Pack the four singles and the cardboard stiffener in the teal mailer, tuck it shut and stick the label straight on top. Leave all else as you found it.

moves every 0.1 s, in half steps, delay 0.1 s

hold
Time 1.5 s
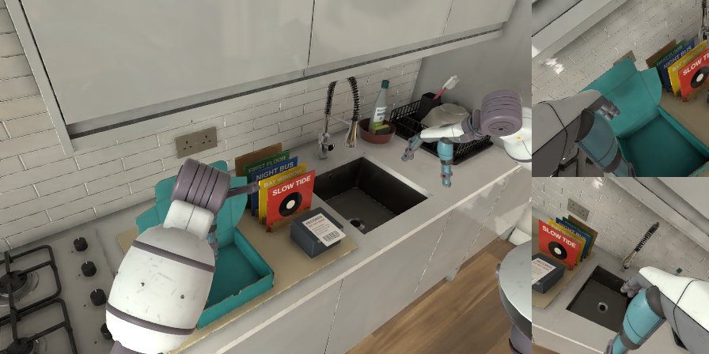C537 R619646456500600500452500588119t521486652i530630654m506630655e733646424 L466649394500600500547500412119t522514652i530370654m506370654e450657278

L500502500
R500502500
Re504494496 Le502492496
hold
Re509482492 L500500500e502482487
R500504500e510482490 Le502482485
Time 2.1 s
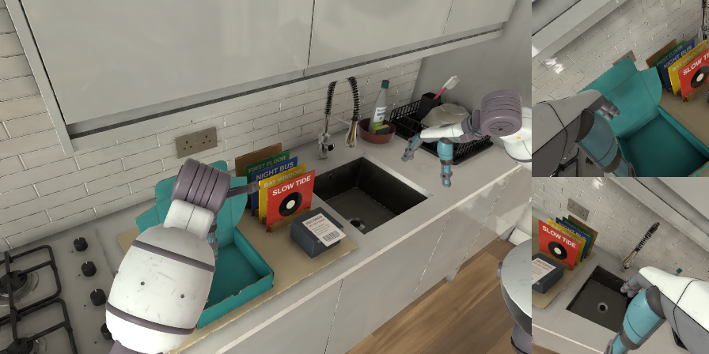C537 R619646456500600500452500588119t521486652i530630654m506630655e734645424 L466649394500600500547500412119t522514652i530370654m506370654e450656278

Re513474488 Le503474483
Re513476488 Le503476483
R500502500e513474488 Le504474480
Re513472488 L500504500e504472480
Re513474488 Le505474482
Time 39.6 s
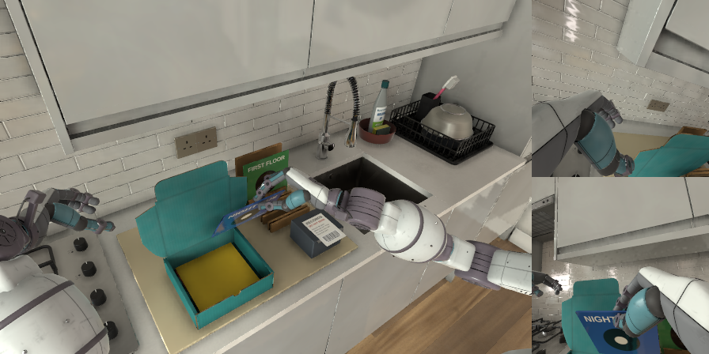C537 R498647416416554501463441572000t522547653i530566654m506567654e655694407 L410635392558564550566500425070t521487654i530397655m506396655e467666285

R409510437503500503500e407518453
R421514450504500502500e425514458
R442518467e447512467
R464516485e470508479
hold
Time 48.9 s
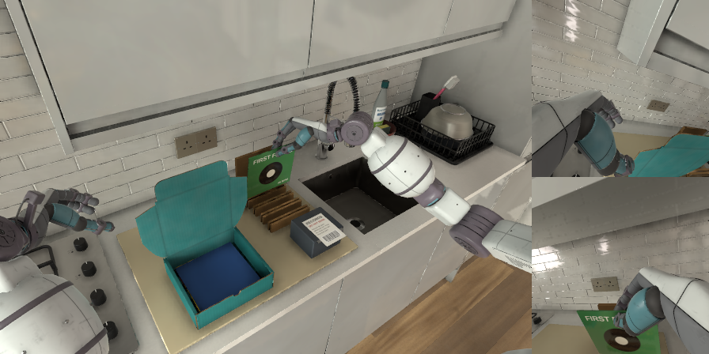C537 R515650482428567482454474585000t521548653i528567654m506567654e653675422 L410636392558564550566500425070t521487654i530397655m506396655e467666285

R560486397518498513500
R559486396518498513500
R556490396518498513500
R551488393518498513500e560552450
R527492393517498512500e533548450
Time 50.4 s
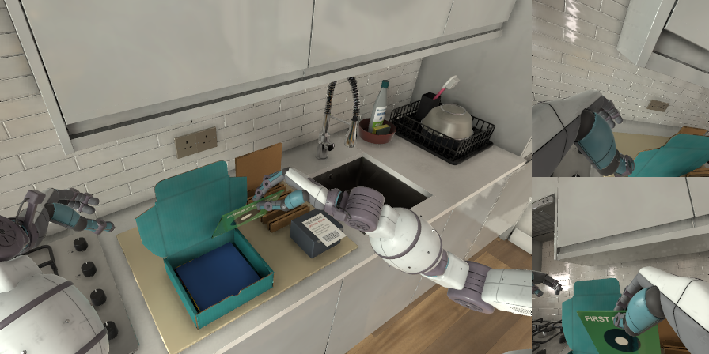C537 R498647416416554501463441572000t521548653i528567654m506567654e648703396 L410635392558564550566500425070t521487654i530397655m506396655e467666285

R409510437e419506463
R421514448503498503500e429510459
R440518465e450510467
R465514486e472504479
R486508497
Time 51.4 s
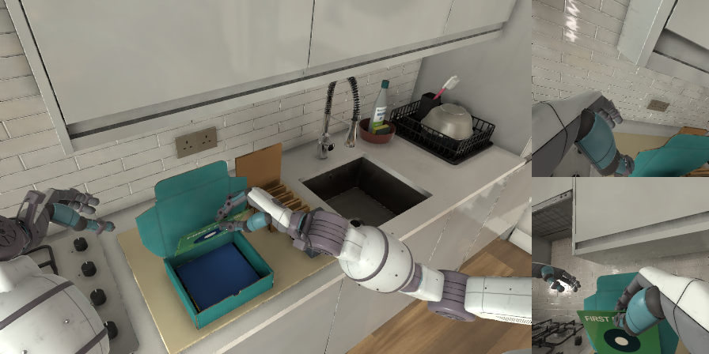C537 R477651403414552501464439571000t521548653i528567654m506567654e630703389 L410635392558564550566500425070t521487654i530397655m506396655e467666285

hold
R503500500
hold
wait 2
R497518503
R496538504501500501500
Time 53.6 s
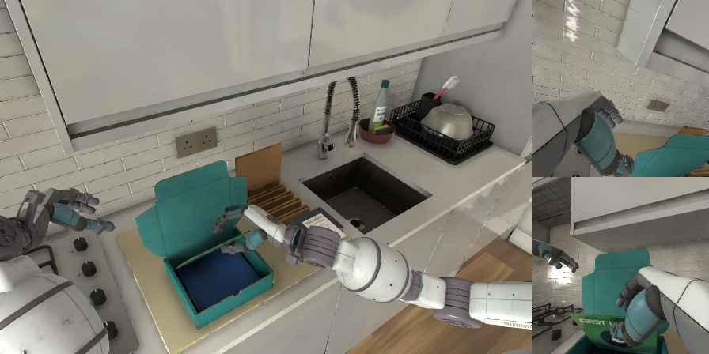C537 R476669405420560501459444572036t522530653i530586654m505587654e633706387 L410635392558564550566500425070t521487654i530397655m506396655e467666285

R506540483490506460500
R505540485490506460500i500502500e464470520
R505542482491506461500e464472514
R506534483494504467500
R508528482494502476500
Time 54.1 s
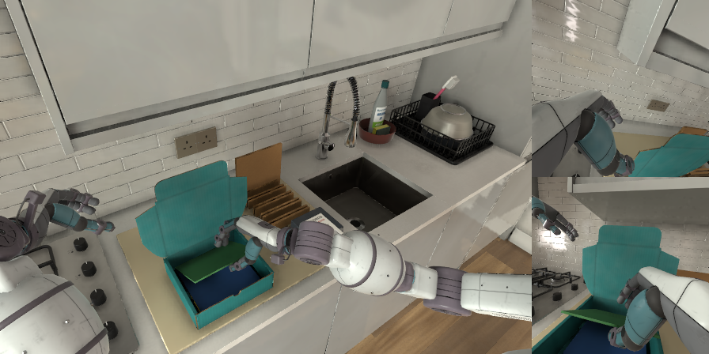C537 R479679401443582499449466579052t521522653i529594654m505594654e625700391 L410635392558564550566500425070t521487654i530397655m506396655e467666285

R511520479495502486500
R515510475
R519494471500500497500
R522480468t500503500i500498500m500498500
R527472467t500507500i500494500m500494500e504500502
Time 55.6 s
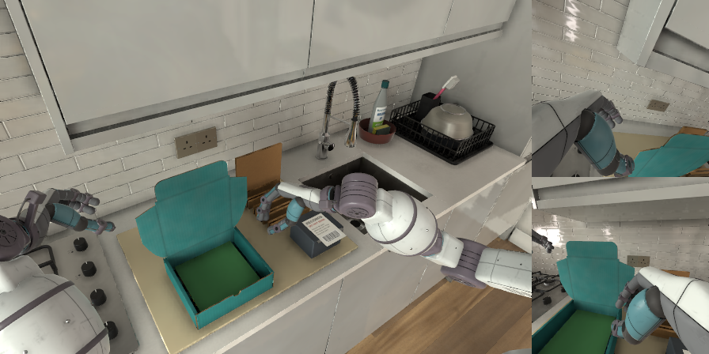C537 R505662417442581487450478583024t522537652i530581654m506583654e645691408 L410636392558564550566500425070t521487654i530397655m506396655e467666285

R527484617494500505500t500498500i500501500m500501500
R524484617494500508500i500502501m500500501
R524482617494502508500m500500501
R524486617496502507500
R524484617496502507500e520468528
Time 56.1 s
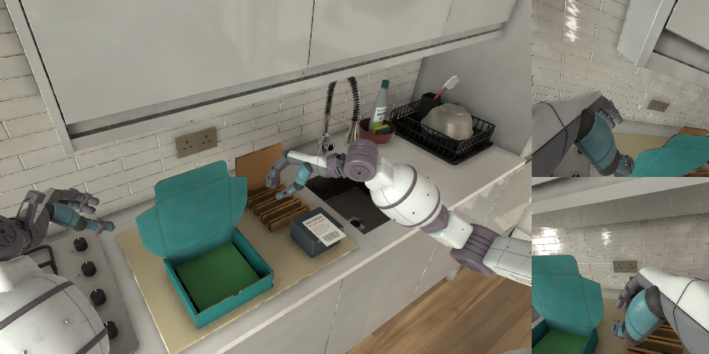C537 R511657446438576482450480584027t522535653i530582655m506582655e653685415 L410635392558564550566500425070t521487654i530397655m506396655e467666285

R524484617496500507500
R526484616494500505500
R527482617494502505500
R523484615496502507500
R516486617496502507500
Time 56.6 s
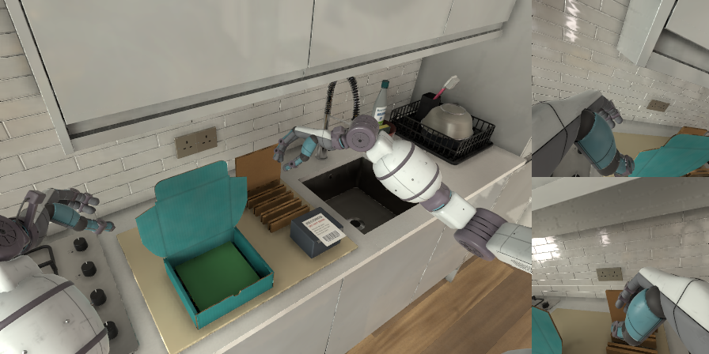C537 R517653475435572478451482585027t522534653i530582655m506582655e656676421 L410635392558564550566500425070t521487654i530397655m506396655e467666285

R502494613497500506500
R481500608497502503500
R466506592499502501500
R461508567
R472506543
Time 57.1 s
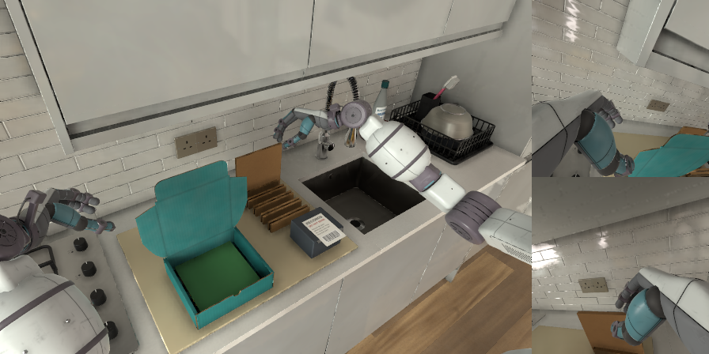C537 R516651503432569475451483586027t522534653i530582655m506582655e647665426 L410635392558564550566500425070t521487654i530397655m506396655e467666285

R485504519
hold
hold
hold
hold
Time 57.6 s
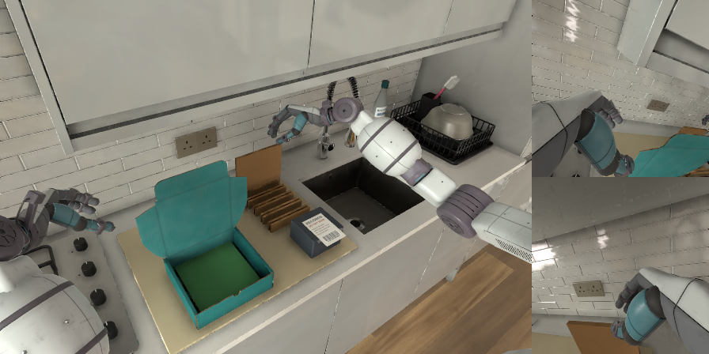C537 R513652508432569476452483586027t522534653i530582655m506582655e641661427 L410635392558564550566500425070t521487654i530397655m506396655e467666285

hold
R499500499
R499500499
hold
hold
R488514492
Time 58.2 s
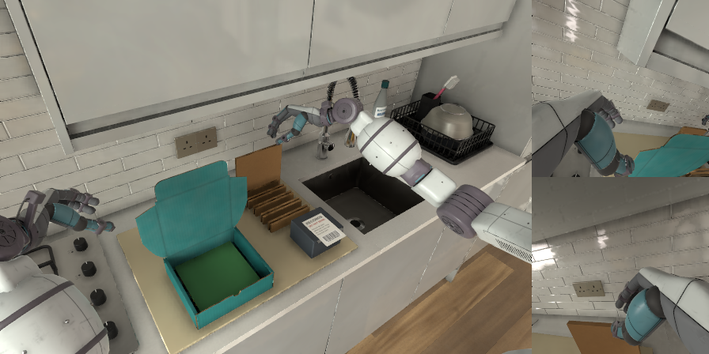C537 R512652508432569476452483586027t522534653i530582655m506582655e641661427 L410635392558564550566500425070t521487654i530397655m506396655e467666285

R474528483t500501501i500497500m500498500
R463542477t500504501i500494500m500495500
R461542476i500493500m500495500
R464540476t500506500i500493500m500495500
R470534479t500506500i500493500m500495500
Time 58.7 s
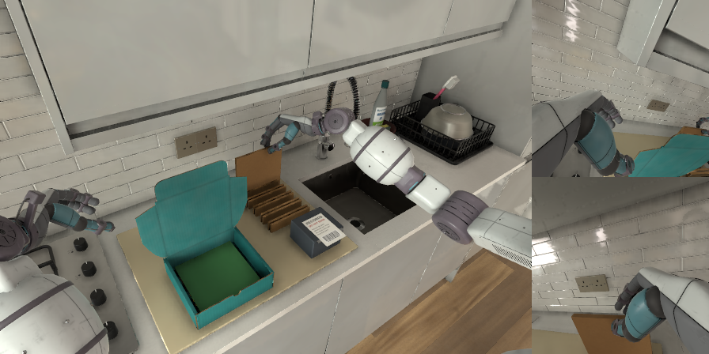C537 R505660504432569476452483586018t522537654i530575655m506577655e638665424 L410636392558564550566500425070t521487654i530397655m506396655e467666285

R485520490t500506500i500493500m500495500
R494506497t500506500i500493500m500495500
Rt500500499i500498499m500495500
Rm500495500
Rm500494500
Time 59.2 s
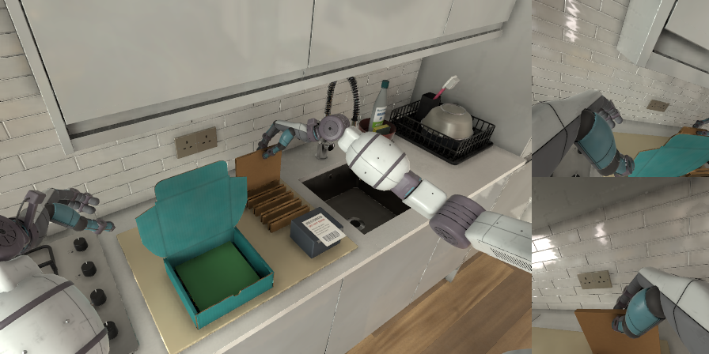C537 R502663502432569476452483586009t522541654i530570656m506570655e636667423 L410635392558564550566500425070t521487654i530397655m506396655e467666285

Rt500512498i500491498m500499499
Rt501520495i500486496m500498497
Rt502526492i499483494m501495496
hold
R501500501
Rt502523492
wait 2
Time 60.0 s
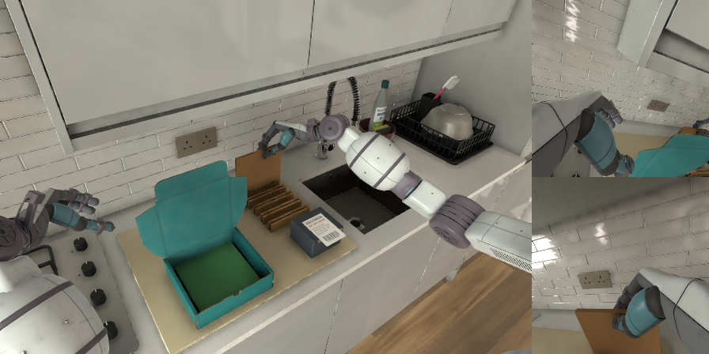C537 R502663502432569476452483586006t522543654i529569656m506569654e636667423 L410635392558564550566500425070t521487654i530397655m506396655e467666285

R500480500e505488506
R503458497
R510434485503500503500
R521438467506500503500
R538454438511500506500
R551472414514500509500
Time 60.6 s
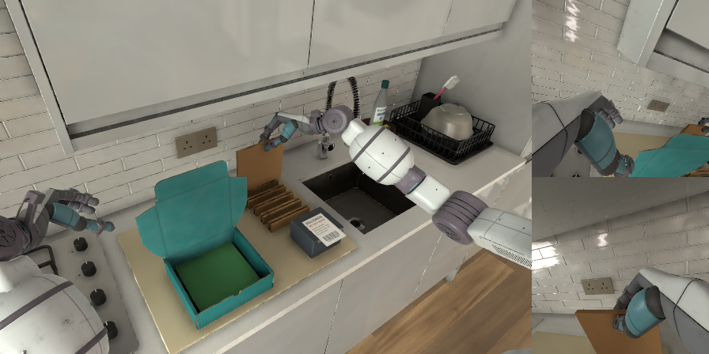C537 R504653499431569477453481586005t521543654i529568655m506569654e639665424 L410636392558564550566500425070t521487654i530397655m506396655e467666285

R560488400514500512500
R562488399514498512500e586568469
R560488397515498510500e583562466
R560490397515498510500e578558463
R559492396514498512500e571558459
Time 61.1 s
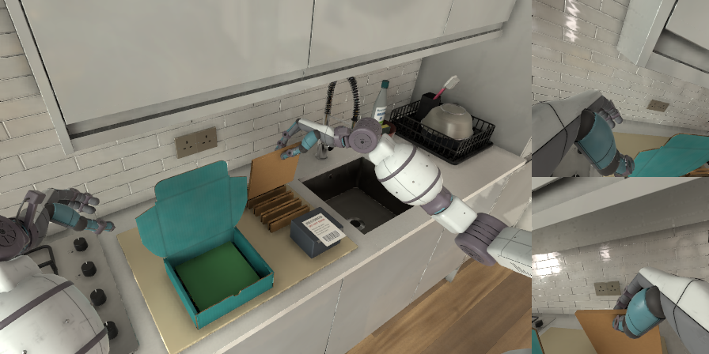C537 R518648476425565487456466583005t521543654i529568655m506569654e659682418 L410635392558564550566500425070t521487654i530397655m506396655e467666285

R559492399512498510500
R555490397514498509500
R543492394515498510500
R508494394512498510500
R471500398510500507500
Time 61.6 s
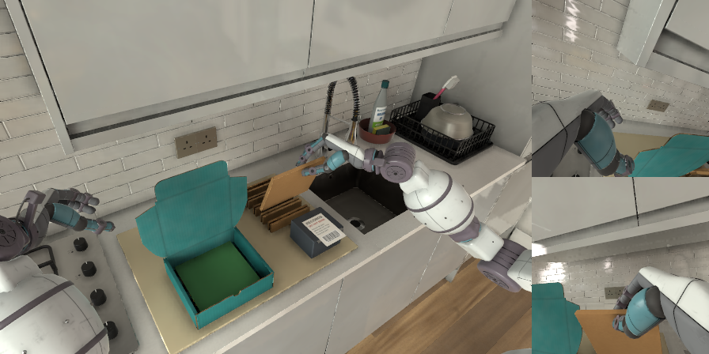C537 R532645451419559495460451577005t521543654i529568655m506569654e674696406 L410635392558564550566500425070t521487654i530397655m506396655e467666285

R433502410508498506500
R414508422506498503500
R405506430506500503500e408524466
R406506431503500503500e412518467
R408504433504500504500e431498490
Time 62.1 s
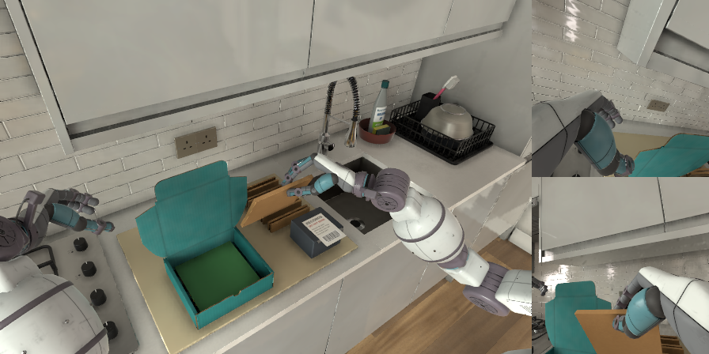C537 R517645429417555499462444574005t521543654i529568655m506569654e659706395 L410636392558564550566500425070t521487654i530397655m506396655e467666285

R409504432e448476518
R408504433506500503500e454464532
R408508433506500503500e439480508
R409512437e424500477
R414514440503498503500e422510458
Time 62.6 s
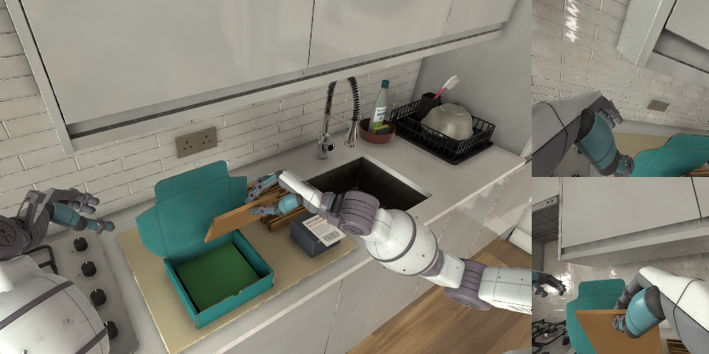C537 R493646413415553501464440572005t521543654i529568655m506569654e643702397 L410635392558564550566500425070t521487654i530397655m506396655e467666285

R431514458t504523492e441508462
R453516476e460506472
R478510494e481504485
R493506498e495502494
hold
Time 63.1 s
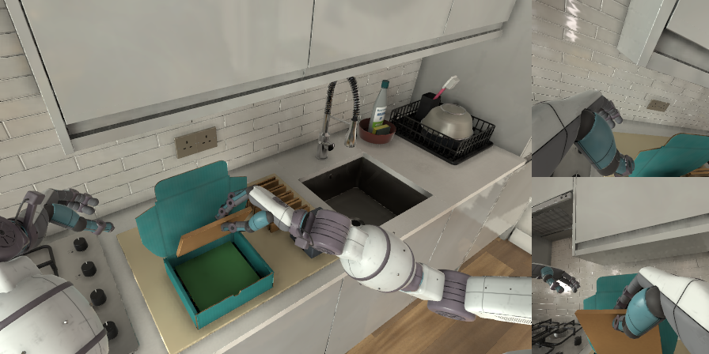C537 R478650403415552501464439571005t521543654i529568655m506569654e630703389 L410636392558564550566500425070t521487654i530397655m506396655e467666285

hold
hold
R501514499503500503500
R502530496505500506500
R502550493511498509500
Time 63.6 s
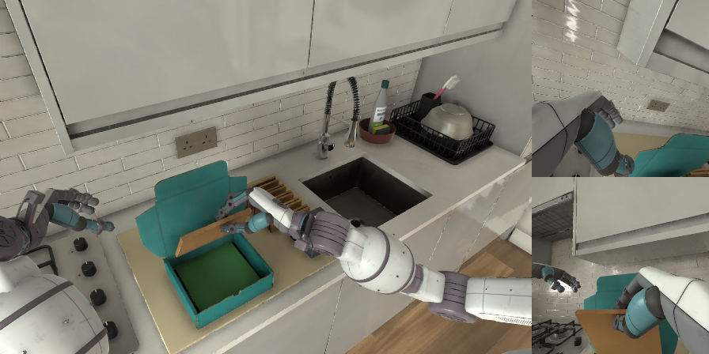C537 R478651403414551502465438570005t521543654i529568655m506569654e630704388 L410635392558564550566500425070t521487654i530397655m506396655e467666285

R500556492514498512500
R502558493514498512500e530538459
R500550494510498510500t503518495i500487496m500495498
R500540497510498507500t501506498i500496498m500498499
R500534500507500504500t500499500i499500500m500501500
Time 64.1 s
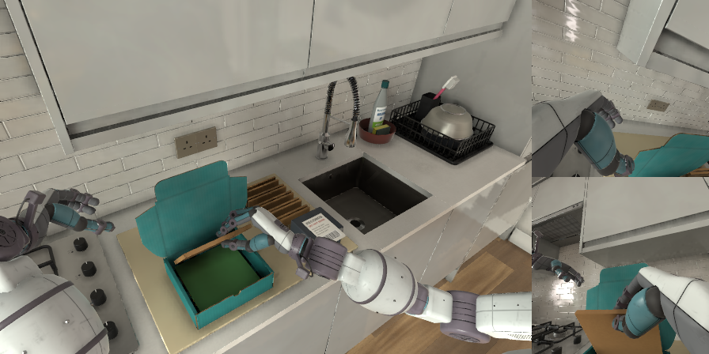C537 R478664402410543505469429563006t522542654i530568656m506569654e637713379 L410635392558564550566500425070t521487654i530397655m506396655e467666285

R500520500i499501500
Ri500501500m500501500
Rt500499500m500501500
Rt500497500i500503500m500503500
Rt500494499i500509499m500507500
Rt500492499i500512499m500510500 L500500500500500503500t500498500i500502500m500502500
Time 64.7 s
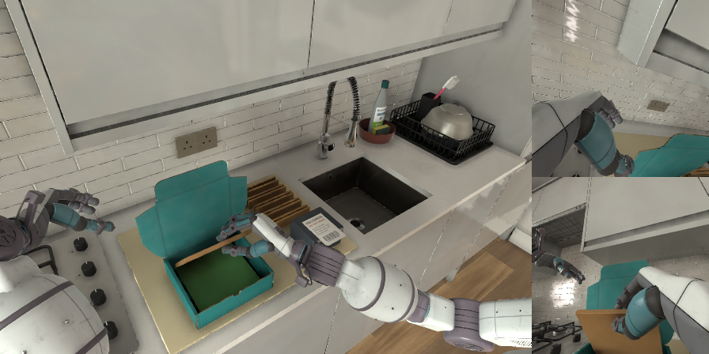C537 R478667402409542506470427561011t521540654i529571656m506571654e638715375 L410635392558564550566500425070t521487654i530397655m506396655e467666285

R499502501497502494500t500491499i500511499m500511500 L504496499500498506500t500495500i500506500m500506500
R498504504493504484500t500491500i500510500m500511500 L507494496503498509500t500492500i500509500m500509500
R497508506490504474500t500491500i500509500m500511500 L513492493502496511500t500490500i500511500m500511500
R496512507487506468500t500490500i500510500m500511500e484458559 L514492492502496517500t500490500i500511500m500511500
R496514507486506464500t500489500i500511500m500511500 L519488494503496521500t500491500i500505500m500505500
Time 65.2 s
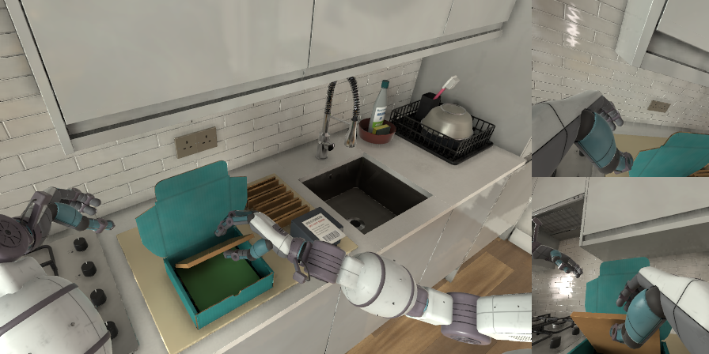C537 R478668402414550506465432564040t521527653i529588655m506587654e637712380 L411635392553567552567504426054t522480654i530406655m506406655e468667283

R497516506484506463500t500489500i500511500m500511500 L522488491503496524500t500497500i500503500m500504500
R499522501484506463500t500491500i500508500m500508500 L523488490505494526500t500501500m500501500
R499528496486508461500t500495500 L522486488505494526500t500496499i500505499m500503499e512524478
R497532491486508461500 L522486488503494524500t500498500i500501500m500501500
R499534490486506464500 L522486491503494524500i500499500m500499500
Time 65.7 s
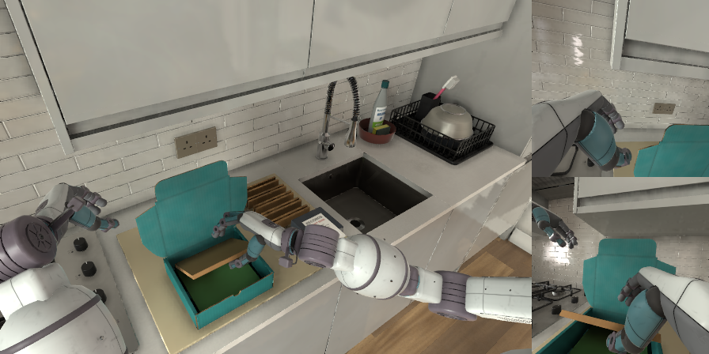C537 R478675403433574502451454574069t521512653i529602655m506602654e629703389 L415632389536575556568521429040t522473653i530413655m506413654e470673276

R500532492487506468500 L522488491505494526500i500498500m500499500
R503524489491504476500 L523488492505496526500
R509516483495502486500 L523488492503496524500
R515510478 L522488491503494524500
R516500477e507506499 L523488490505494526500
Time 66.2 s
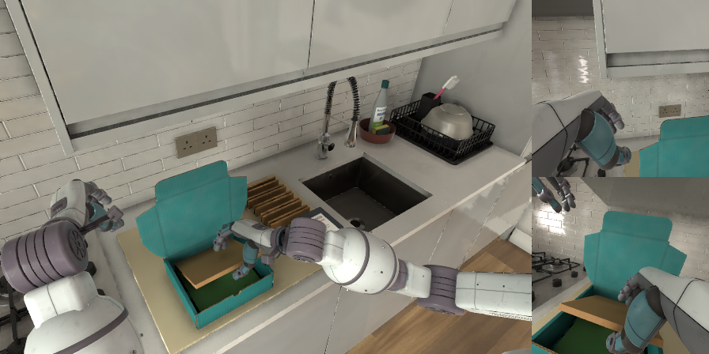C537 R479682400452588497446473580070t521512653i529602655m506602654e621699390 L420629387516578560565538434038t522472654i530413654m506413654e473677271

R515490478 L524488491505494526500
R515486478 L524490494503494524500
R519484479t500505500i500498500m500498500 L524490497503494524500
R530476486496502504500t500508500i500494500m500494500 L527492500505496526500
R545466502490504510500t500511500i500491500m500491500 L531492504505496526500
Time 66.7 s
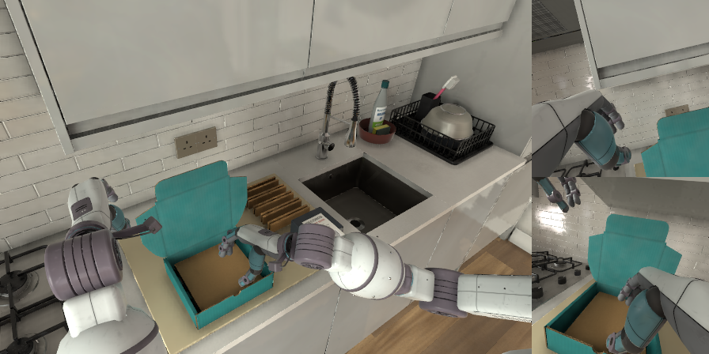C537 R484681394453588497446474580069t521512653i529602655m506602654e622700389 L425626385495577563558554439038t522472654i530413654m506413654e476682266

R564460531484508518500t500511500i500490500m500489500e563502532 L535494511503494524500
R577452557478510523500t500510500i500489500m500489500e588488560 L540494520503494524500
R582448574476510527500t500509500i500494500m500490500e607470580 L545498534502494526500
R575450578472510529500t500507500i500494500m500495500e603478560 L552504544502494526500
R559448584473510530500t500502500i500496500m500497500e581492531 L555504550503494524500
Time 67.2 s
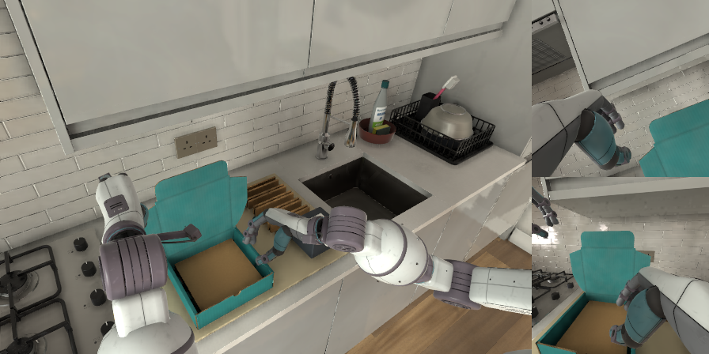C537 R499670402439579489455478587039t521528653i529587655m506586655e639699398 L433624389476572565548567443038t522472654i530413654m506413654e480688266

R542450586472510529500t500499500i500499500m499500500e554506505 L553506551502496523500
R525454594475512529500t500505499i500496499m500497499e533510497 L548506554502496520500
R513454600475512529500t500501500i500499500m500499500e516506496 L539504554501496516500
R509458604475512529500t500503500i500497500m500499500e504506496 L529508552501498510500
R499456602476512527500t500498500i500501500m500501500e490500498 L519504547500498506500
